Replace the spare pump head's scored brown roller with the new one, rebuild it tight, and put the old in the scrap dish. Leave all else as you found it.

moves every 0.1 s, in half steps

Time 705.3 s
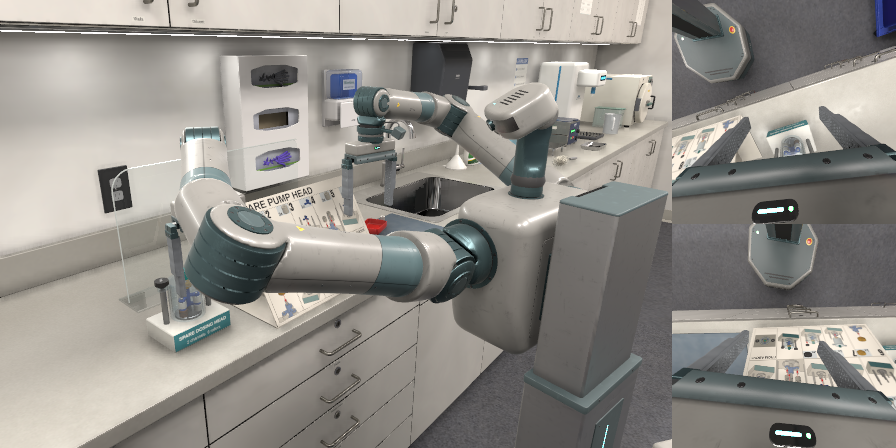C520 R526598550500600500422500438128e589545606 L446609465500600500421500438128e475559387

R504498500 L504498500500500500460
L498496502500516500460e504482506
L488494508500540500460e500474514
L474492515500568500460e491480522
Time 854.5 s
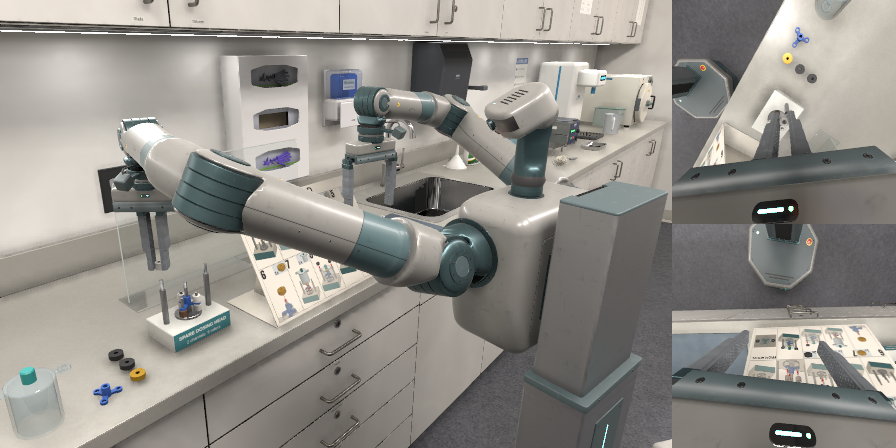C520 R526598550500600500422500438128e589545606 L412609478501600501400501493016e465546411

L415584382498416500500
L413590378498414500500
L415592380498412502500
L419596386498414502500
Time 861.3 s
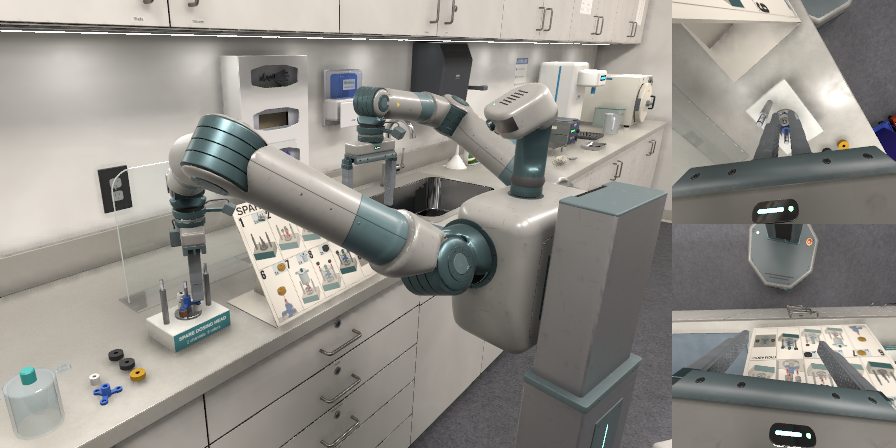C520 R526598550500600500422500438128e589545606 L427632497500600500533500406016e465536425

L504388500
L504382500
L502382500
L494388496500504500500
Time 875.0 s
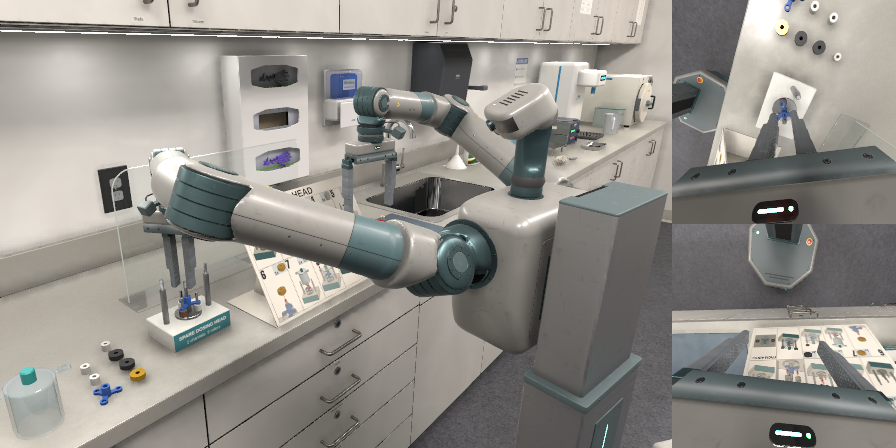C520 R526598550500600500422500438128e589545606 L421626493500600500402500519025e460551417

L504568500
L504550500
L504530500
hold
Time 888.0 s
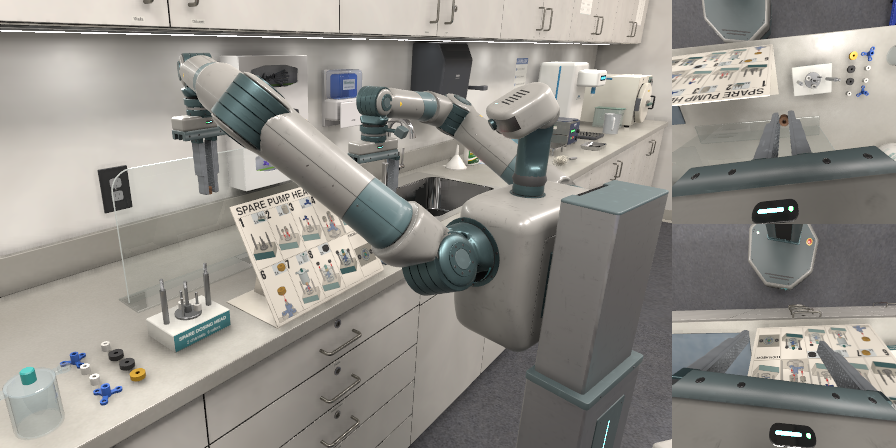C520 R529598553500600500422500438128e592545609 L432579524501600500437501422016e473523451

B508465498
B509459498
B510453498
B512448497
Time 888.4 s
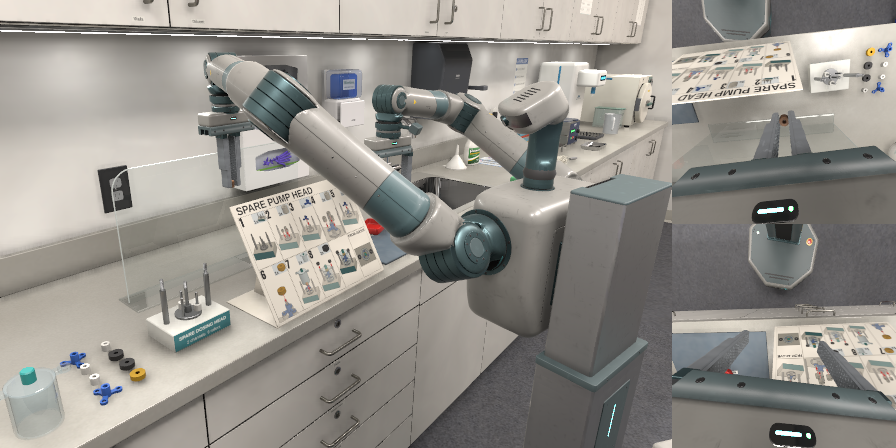C520 R540598567500600500421500438128e603545623 L444579538501600500437500423016e484523465

B513443496
B514438496
B514434496
B515431496
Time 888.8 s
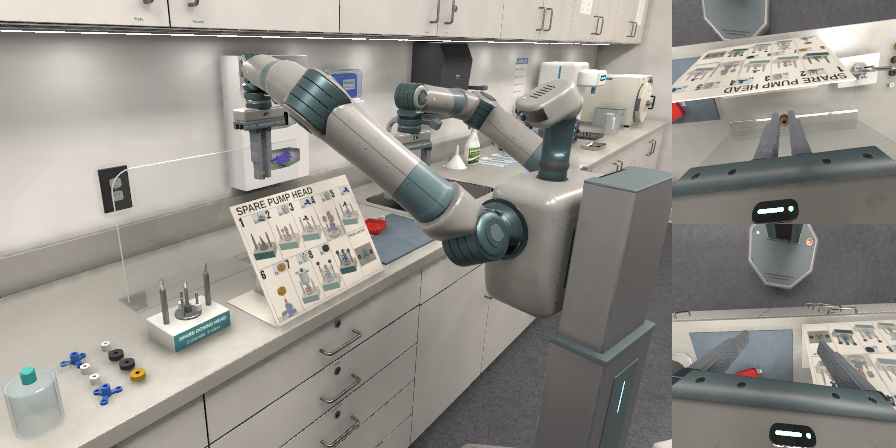C520 R557598588500600500421500439128e621545643 L460579560501600500436500423016e500523486

B516429496
B516427496
B516426495
B516425495
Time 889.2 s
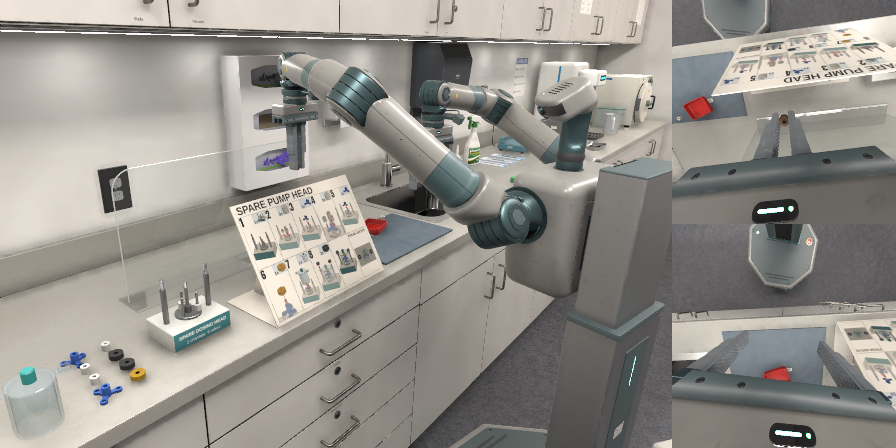C520 R576598609500600500420500440128e642545666 L478579582501600500435500424016e519523511

B517425496
B516427496
B516429495
B515431495
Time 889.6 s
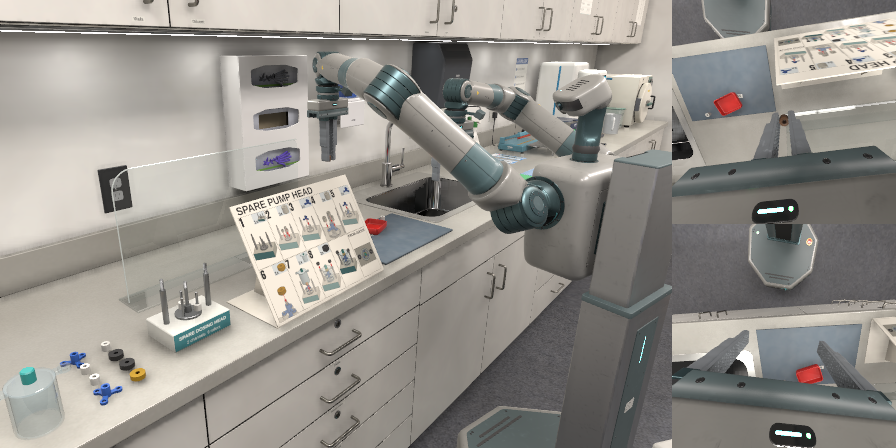C520 R600598637500600500419500441128e664545690 L502579612500600500434500425016e539523536

B515434496
B514438497
B513443497
B512448497
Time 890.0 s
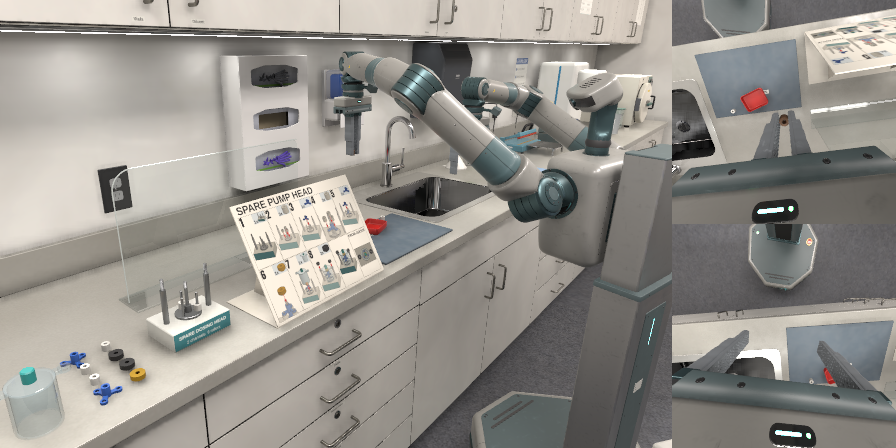C520 R618598658500600500418500442128e683545710 L520579633500600500433500426016e557524557

B510453497
B509459498
B507465498
B506472498
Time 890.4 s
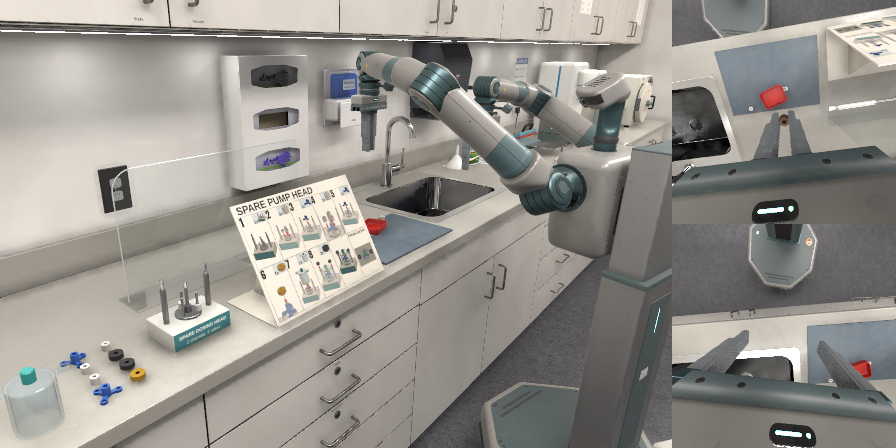C520 R631598672500600500418500443128e696545723 L533579648500600500433500426016e569523571

B505479498
B504486499
hold
hold
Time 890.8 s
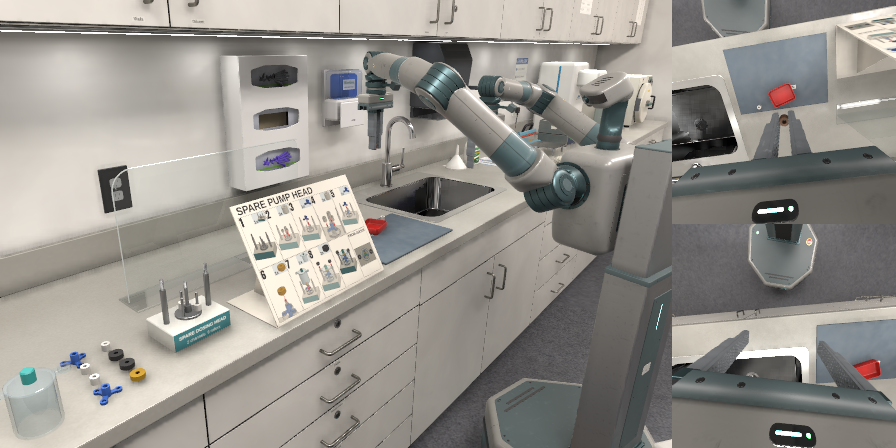C520 R636598677500600500418500443128e701545728 L537579654500600499432500426016e573524577

hold
hold
hold
hold
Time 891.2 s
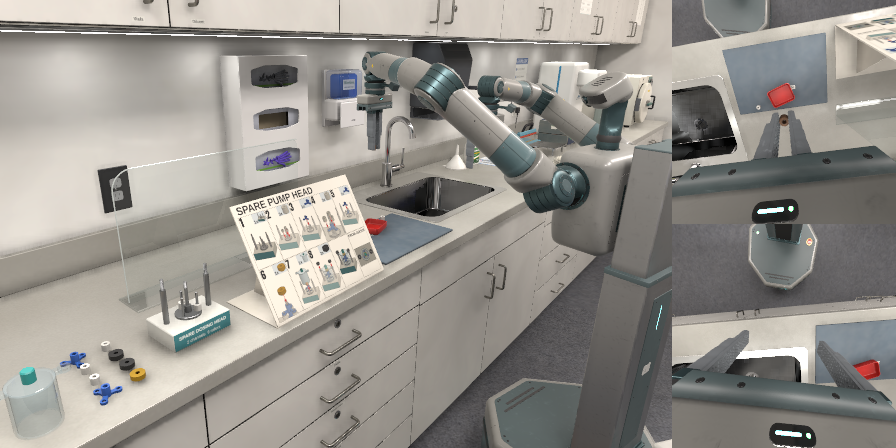C520 R635598676500600500418500443128e701545728 L537579653501600500432500426016e573523577

L506528501
L504560502
L504602502
L505630506
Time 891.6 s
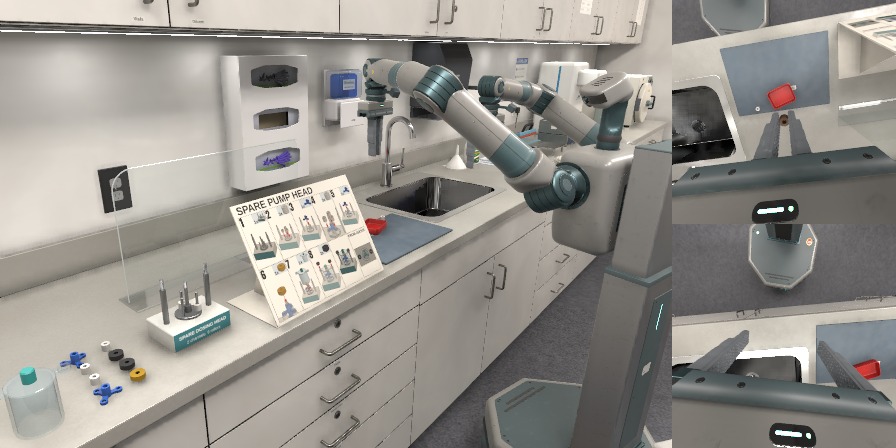C520 R635598677500600500418500443128e701545728 L537586653500600499432500426016e571526576

L507650507502498500500
L509660509
R504498500 L509664509
L509662509
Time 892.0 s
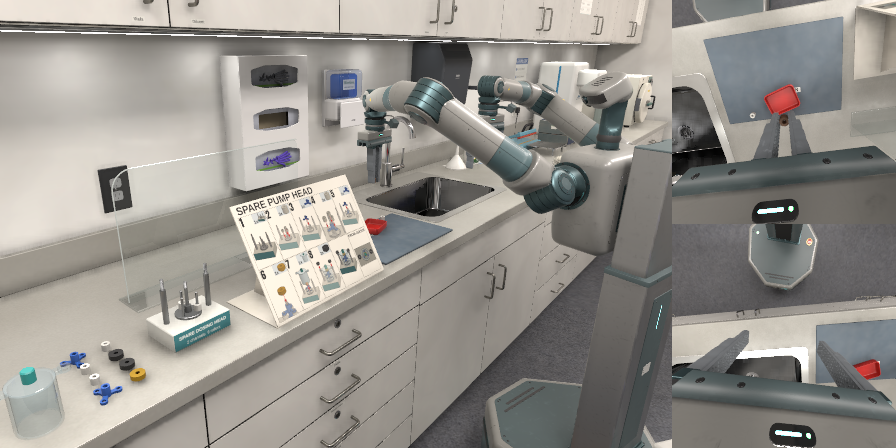C520 R635598677500600500418500443128e701545728 L538611655500600499433500426016e565533575

L507652507500498502500
L507638505
L507612505
L506586501
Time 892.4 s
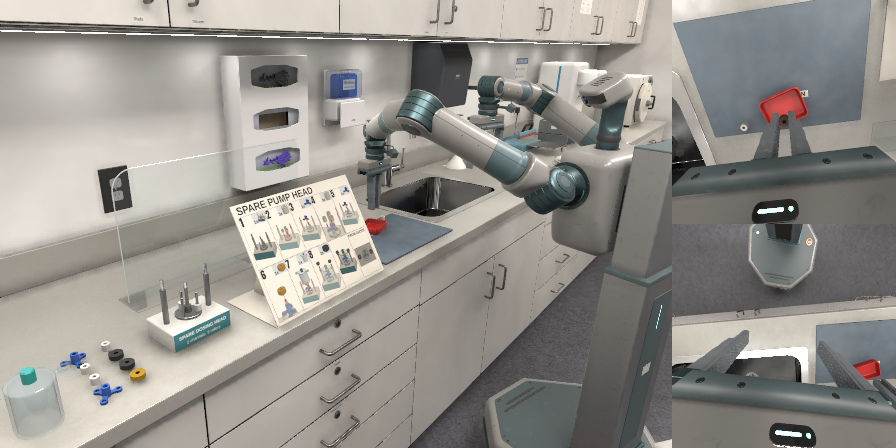C520 R635598676500600500418500443128e701545728 L538631656500600499434499425016e561541578

L506552499502500500500
hold
hold
hold
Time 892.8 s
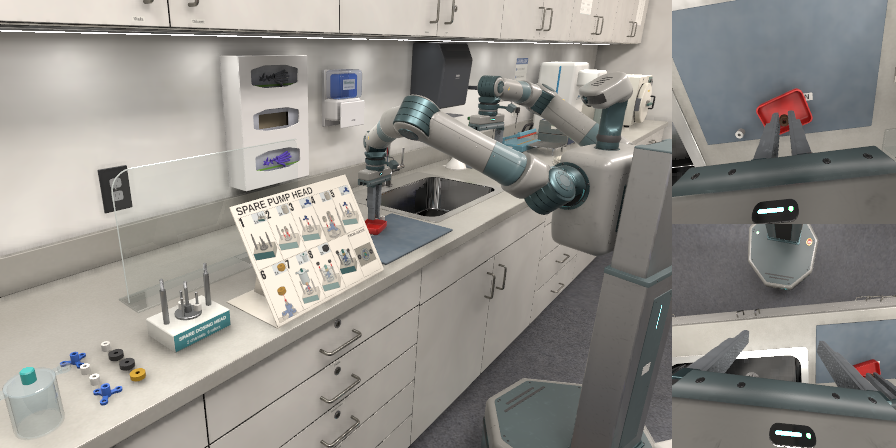C520 R635598676500600500418500443128e701545728 L539640656500600500434500425016e559543579

L502498500
hold
L502500500
L502514500
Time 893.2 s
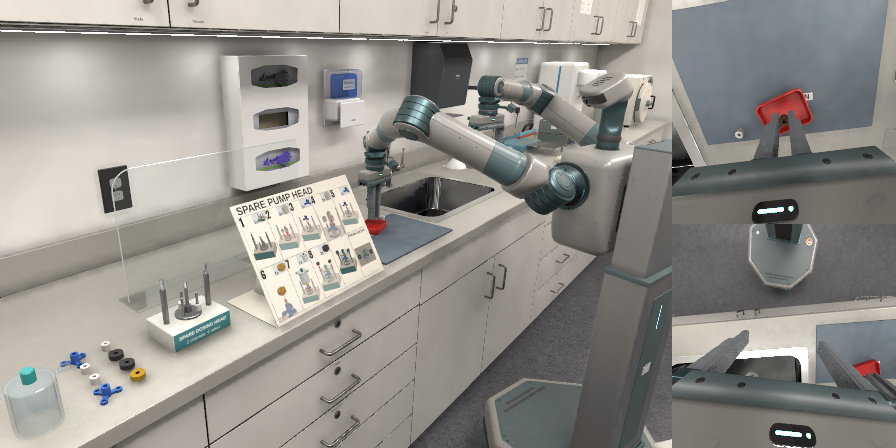C520 R635598676500600500418500443128e701545728 L538641656500600500434500425016e559543579

L502532498
L502544498
L502544498
L504534498
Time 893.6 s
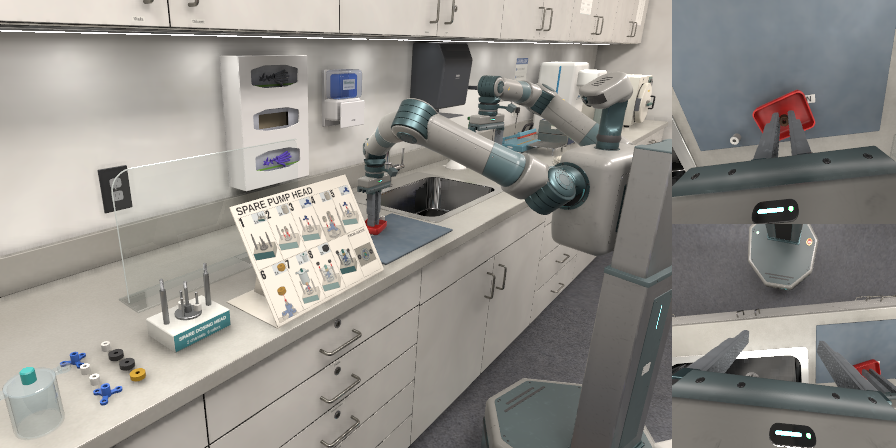C520 R635598677500600500418500443128e701545728 L538647656500600500434500425016e558546580

L504524500
hold
hold
hold
